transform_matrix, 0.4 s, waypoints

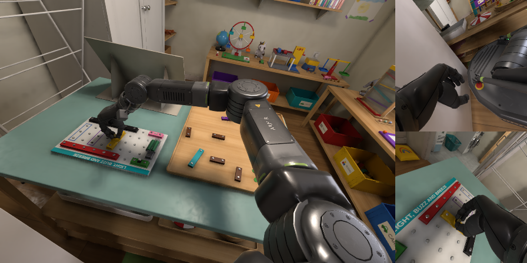R 632 -195 801, 2 1 -100, 74 67 2, 6, tips 15 34 124, 23 53 124, 6 56 124, -10 42 57, -22 42 51. L 22 256 439, 5 -17 -98, -84 53 -13, 31, tips 15 -23 124, 21 -70 126, 4 -70 125, -12 -71 122, -28 -73 109. Base. Head -45 34. Camera 147 -62 1247, 47 -59 -66, -69 -71 14
right matrix: -0.674 0.738 0.019 0.632 0.738 0.674 0.013 -0.195 -0.004 0.023 -1.000 0.801; gripper: 0.006; thumb: 0.015 0.034 0.124; index: 0.023 0.053 0.124; middle: 0.006 0.056 0.124; ring: -0.010 0.042 0.057; little: -0.022 0.042 0.051
left matrix: -0.541 -0.839 0.049 0.022 -0.833 0.528 -0.166 0.256 0.114 -0.131 -0.985 0.439; gripper: 0.031; thumb: 0.015 -0.023 0.124; index: 0.021 -0.070 0.126; middle: 0.004 -0.070 0.125; ring: -0.012 -0.071 0.122; little: -0.028 -0.073 0.109
base: 0.000 0.000 0.000
head: -0.785 0.594

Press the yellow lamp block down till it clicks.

right matrix: -0.677 0.736 -0.002 0.630 0.736 0.677 0.004 -0.196 0.004 0.001 -1.000 0.790; gripper: 0.000; thumb: 0.016 0.043 0.122; index: 0.023 0.052 0.124; middle: 0.006 0.055 0.123; ring: -0.010 0.042 0.056; little: -0.021 0.042 0.051
left matrix: -0.541 -0.839 0.046 0.023 -0.833 0.528 -0.166 0.255 0.115 -0.128 -0.985 0.439
